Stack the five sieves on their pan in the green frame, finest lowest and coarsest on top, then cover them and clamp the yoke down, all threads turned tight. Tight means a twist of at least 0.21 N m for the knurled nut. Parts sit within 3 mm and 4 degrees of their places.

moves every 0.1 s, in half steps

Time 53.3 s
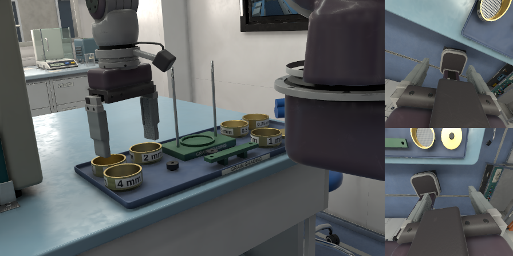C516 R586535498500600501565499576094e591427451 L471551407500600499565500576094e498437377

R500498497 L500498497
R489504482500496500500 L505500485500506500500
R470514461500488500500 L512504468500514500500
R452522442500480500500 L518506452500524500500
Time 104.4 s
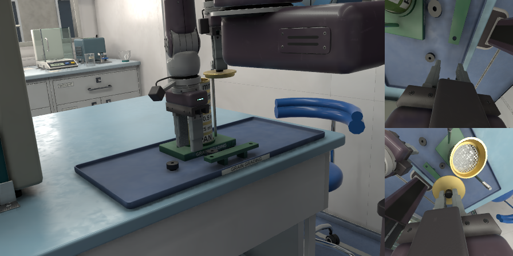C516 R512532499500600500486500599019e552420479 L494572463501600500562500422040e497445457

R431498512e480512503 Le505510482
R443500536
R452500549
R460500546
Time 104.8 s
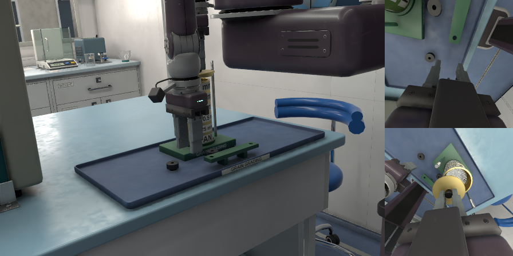C516 R500532507500600499487501599019e546427483 L494573463500600500562500422040e498446455

R468502540502500501500
R483500522
hold
hold
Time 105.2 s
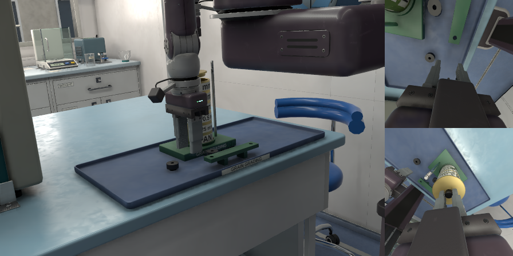C516 R496532511500600500486500599019e543430486 L494573463500600500563500422040e498446455

hold
hold
hold
L500500500
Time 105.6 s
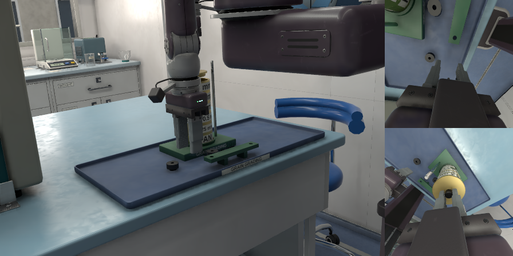C516 R496532511500600500486500599019e543430486 L494573463500600500563500422040e498446455

L502500501
hold
hold
hold
R505508498
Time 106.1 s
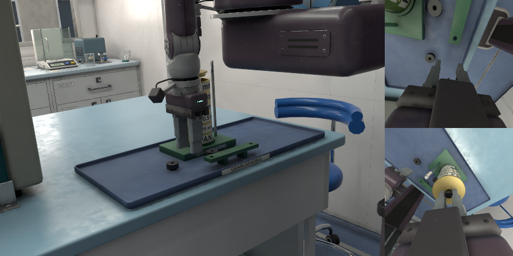C516 R496532511500600500486500599019e543430486 L494573463500600500563500422040e498446455

R508518498
R505520498
R503516499
R501508498
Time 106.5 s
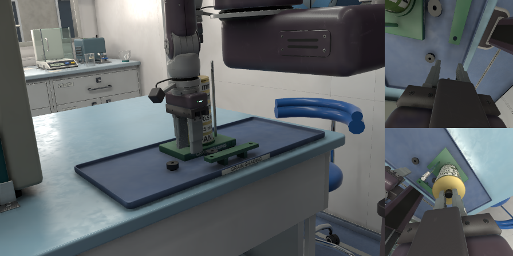C516 R497536511500600500486500599019e542432487 L494573463500600500563500422040e498446455

R501502498
hold
hold
R503500499500500500518
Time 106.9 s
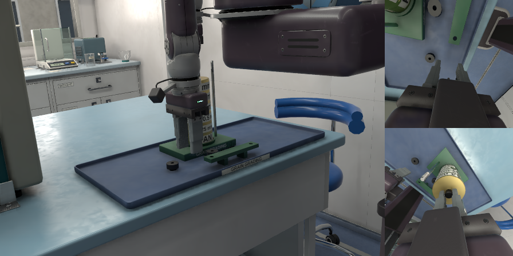C516 R497537511500600500486500599019e542433487 L494573463500600500563500422040e498446455

R504496498 L502498501
R507472492 L505498503
R512450484 L510498503
R529460461 L513498505
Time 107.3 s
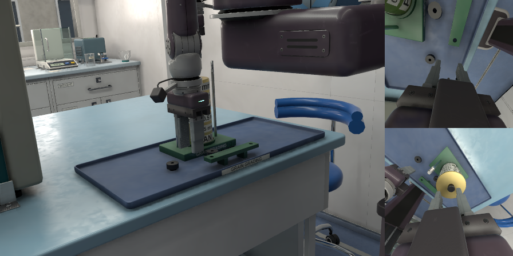C516 R499531509500600500487500599037e545428485 L495573464500600500563500422040e498446456

R547484442500500500511 L514498508
R558506443500502500500 L516498509
R560520456500508500500 L518498513
R553532479501520503500 L522498517
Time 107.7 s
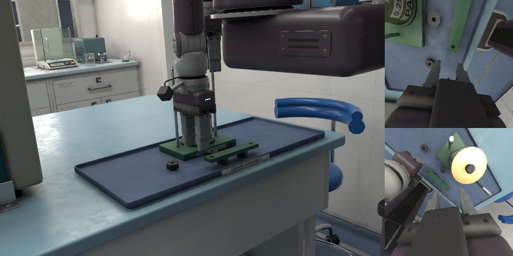C516 R511533498499600501492499600048e550422479 L499573467500600500563500422040e501446457

R545540502502530505500 L529500518
R543546517501534507500 L536500522
R544552525501534507500 L540498527
R543554529503534506500 L544498532
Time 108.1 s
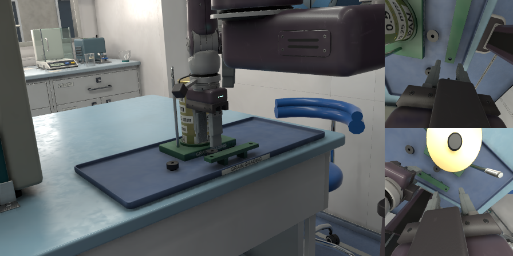C516 R520545503494600502517499598048e552425483 L506573473500600500563500422040e508447460

R543554529503536506500 L548498534
R542554528503536506500 L548498532
R542554528503536506500 L548498534
R541554530503536506500 L542498528
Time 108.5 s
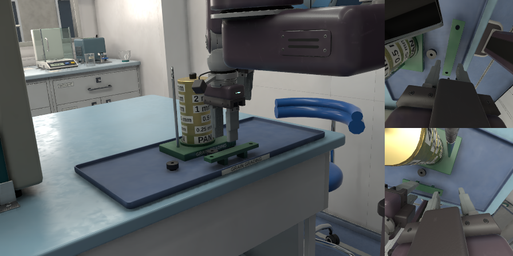C516 R528556509491599506541499591048e552433491 L515573480499600500563500422040e517448463

R542554531503534506500 L533500523
R539552529505534507500 L519500511
R537548523504532509500 L506498501
R528544516503522506500
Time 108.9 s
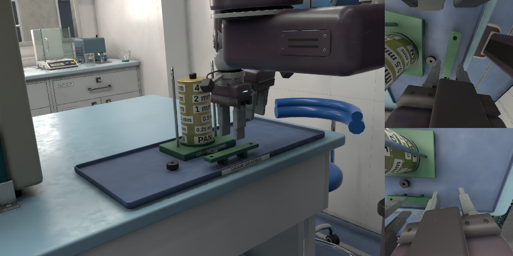C516 R537568515487599510563500578048e561446493 L520573483500600500563500422040e521448464

R518538508502512501500
R507522504
R501506503502500501500
L501498498
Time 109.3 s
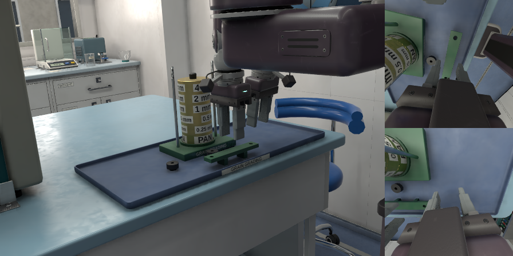C516 R539573517487598512567500574048e562451493 L519573483500600500563500422040e521448464

hold
hold
hold
hold
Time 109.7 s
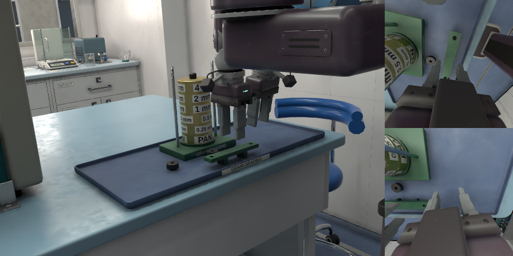C516 R539573517487598512567500574048e563451493 L520573483500600500563500422040e521448464

L499498497
hold
hold
hold
L497524494500502500500
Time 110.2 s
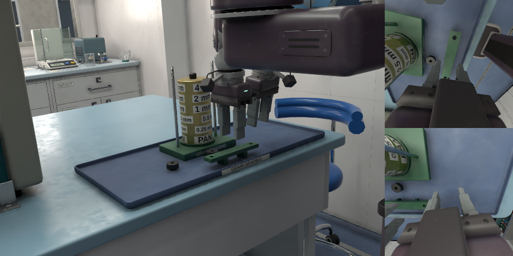C516 R539573517487598512567500574048e563451493 L520573483500600500562500422040e521448464

L496548491500504500500
L498550492
L500542496
L501524498
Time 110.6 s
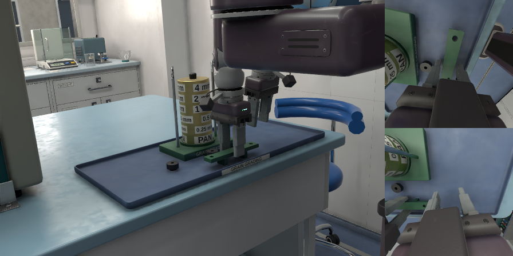C516 R539573517487598512567500574048e563451493 L519584482500600499561500421040e520458467

hold
hold
L499498497502500501477
hold
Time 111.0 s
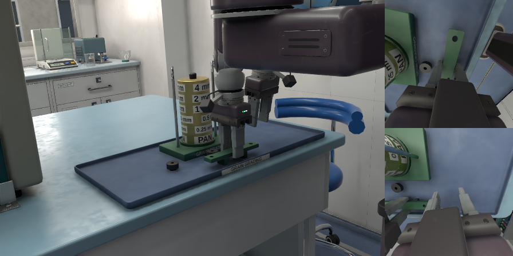C516 R539573517487598512567500574048e563451493 L519584482499600500561501421028e520459467

hold
hold
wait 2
L501468498e499474490
L499436502e497444480
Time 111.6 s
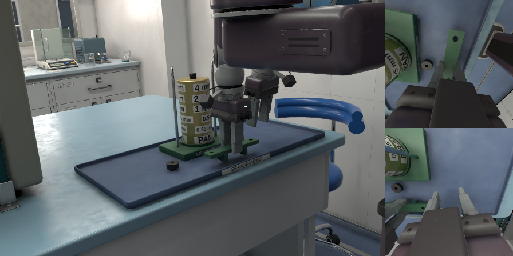C516 R539573517487598512567500574048e563451493 L519579482499600501561501421028e520456466

L492414509e492428473
L486404517
L479402525498500499500
L476404530
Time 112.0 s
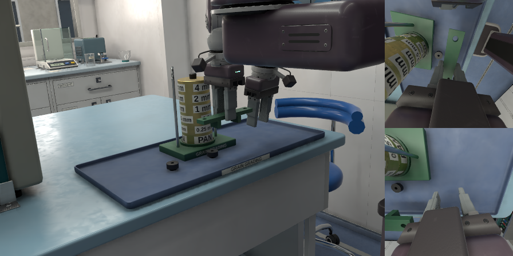C516 R539573517487598512567500574048e563451493 L516559487500600500561500421028e518439460

L474404534
L472404533
L474404534
L474406534
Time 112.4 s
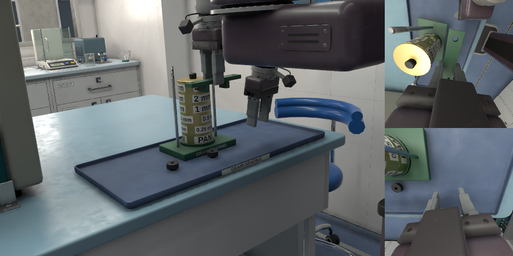C516 R539573517487598512567500574048e563451493 L510538494500600500561500421028e516426453

L467414541
L460426551
L455450559
L453470563
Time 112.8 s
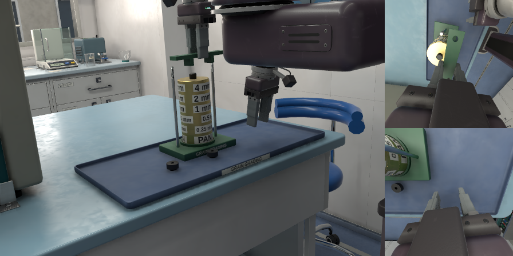C516 R539573517487598512567500574048e563451493 L501525506500600499561499421028e512423453

L458486554
L466496540
L481498521
L495498504
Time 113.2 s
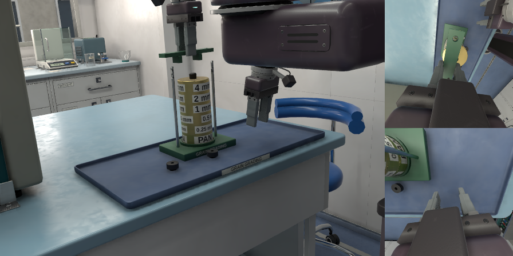C516 R539573517487598512567500574048e563451493 L494524514500600500561500421028e508428458

hold
hold
hold
hold
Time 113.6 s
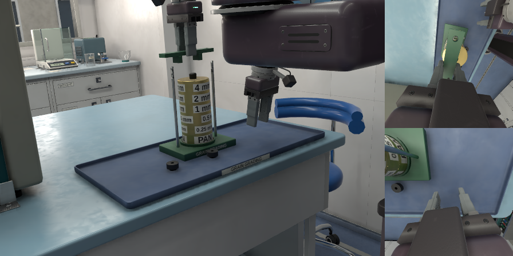C516 R539573517487598512567500574048e563451493 L494524514500600500561500421028e508428458

L507506488
L516516477
L517520475
L513518482
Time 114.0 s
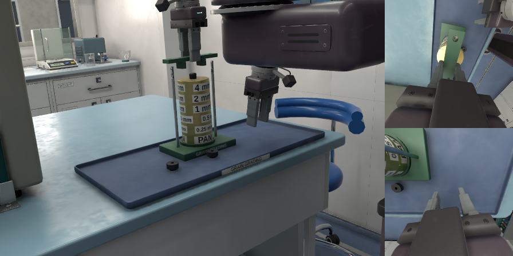C516 R539573517487598512567500574048e563451493 L497528510500600500561500421028e510428457

hold
L502500497
hold
hold
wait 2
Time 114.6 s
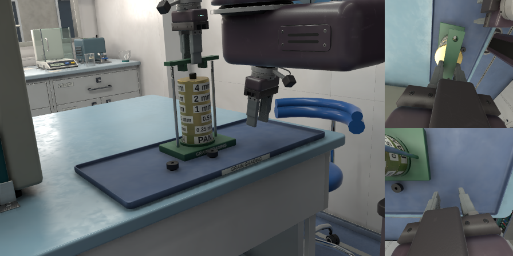C516 R539573517487598512567500574048e563451493 L498529510500600500561500421028e510428457

hold
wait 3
L501500498
L501502498
L501504498
